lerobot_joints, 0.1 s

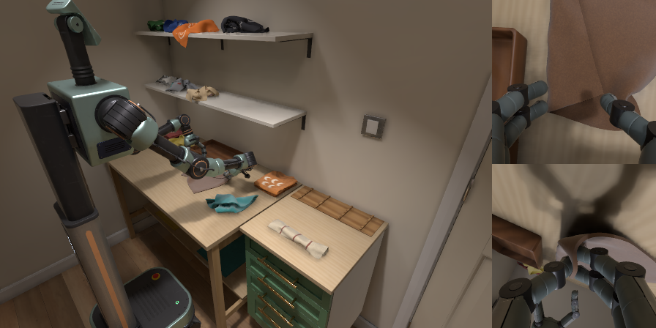R joints 36 0 42 52 -79 143, 602 -61 61, 5 77 -64, -88 -26 -39, 0, tips 0 -6 145, 12 7 148, -12 5 147. L joints 25 1 78 23 -96 4, 571 163 90, 9 -36 -93, -100 -3 -9, 54, tips 0 36 145, 12 -35 147, -12 -35 147. Torso joints 779. Base. Camera -213 -1068 816, 60 64 -48, 72 -70 -3
{"right_j1.pos": 36.3, "right_j2.pos": 0.3, "right_j3.pos": 41.8, "right_j4.pos": 51.7, "right_j5.pos": -79.4, "right_j6.pos": 142.5, "right_grip.pos": 0, "right_thumb_x.pos": 0.0, "right_thumb_y.pos": -6.2, "right_thumb_z.pos": 145.5, "right_index_x.pos": 11.5, "right_index_y.pos": 7.0, "right_index_z.pos": 147.9, "right_middle_x.pos": -11.5, "right_middle_y.pos": 5.2, "right_middle_z.pos": 147.0, "left_j1.pos": 24.6, "left_j2.pos": 1.5, "left_j3.pos": 77.9, "left_j4.pos": 22.9, "left_j5.pos": -96.2, "left_j6.pos": 4.0, "left_grip.pos": 43, "left_thumb_x.pos": 0.0, "left_thumb_y.pos": 36.1, "left_thumb_z.pos": 145.3, "left_index_x.pos": 11.5, "left_index_y.pos": -35.1, "left_index_z.pos": 146.5, "left_middle_x.pos": -11.5, "left_middle_y.pos": -35.1, "left_middle_z.pos": 146.6, "t1.pos": 778.8, "forward.pos": 0.0, "left.pos": 0.0, "turn_left.pos": 0.0}

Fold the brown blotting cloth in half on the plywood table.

{"right_j1.pos": 36.2, "right_j2.pos": 0.3, "right_j3.pos": 41.9, "right_j4.pos": 51.7, "right_j5.pos": -79.5, "right_j6.pos": 142.7, "right_grip.pos": 0, "right_thumb_x.pos": 0.0, "right_thumb_y.pos": 20.8, "right_thumb_z.pos": 128.9, "right_index_x.pos": 11.5, "right_index_y.pos": -16.6, "right_index_z.pos": 135.4, "right_middle_x.pos": -11.5, "right_middle_y.pos": -16.5, "right_middle_z.pos": 135.0, "left_j1.pos": 20.5, "left_j2.pos": -0.9, "left_j3.pos": 83.3, "left_j4.pos": 18.2, "left_j5.pos": -93.9, "left_j6.pos": 9.5, "left_grip.pos": 41, "left_thumb_x.pos": 0.0, "left_thumb_y.pos": 35.6, "left_thumb_z.pos": 145.4, "left_index_x.pos": 11.5, "left_index_y.pos": -34.6, "left_index_z.pos": 146.6, "left_middle_x.pos": -11.5, "left_middle_y.pos": -34.7, "left_middle_z.pos": 146.7, "t1.pos": 778.8, "forward.pos": 0.1, "left.pos": -0.1, "turn_left.pos": 0.0}
